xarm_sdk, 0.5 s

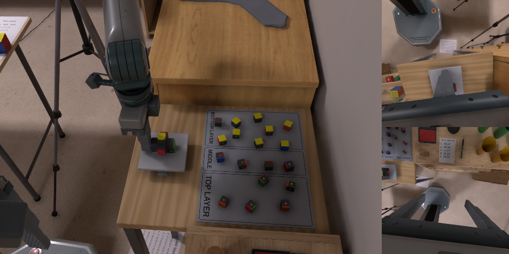R 422 -131 1196, 0 0 -100, 0 -100 0, 128. L 422 297 907, -1 0 -100, -8 100 0, 0. Base. Camera 648 -197 1603, -14 62 -77, 98 17 -5
right.set_servo_cartesian([421.6, -131.2, 1196.5, 179.9, 0.1, 0.0])
right.set_gripper_position(850)
left.set_servo_cartesian([422.3, 296.6, 907.2, 179.9, -0.3, -175.5])
left.set_gripper_position(0)
base.move(0.0, 0.0, 0.0)

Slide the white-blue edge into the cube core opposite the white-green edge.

right.set_servo_cartesian([422.3, -131.1, 1196.2, 179.9, 0.1, 0.0])
left.set_servo_cartesian([419.3, 296.5, 949.2, 179.9, -0.2, -175.5])
left.set_gripper_position(1)
base.move(0.1, 0.0, 0.0)
